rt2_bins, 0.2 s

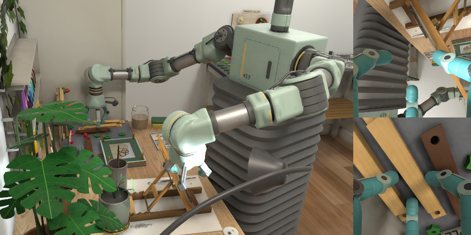R 450 -589 26, 0 1 -100, 97 23 0, 41, tips 0 -29 146, 24 14 147, -25 14 147. L 506 155 235, -49 -45 -75, 87 -35 -36, 61, tips 0 39 147, 33 -19 146, -33 -19 146. Base. Camera 1058 807 763, -55 -72 -42, -81 58 6

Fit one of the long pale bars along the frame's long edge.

0 127 126 126 128 128 128 181 128 128 128 128 128 128 128 128 128 128 128 128 128 128 128 145 128 128 128 128 128 128 128 128 128 128 128 128
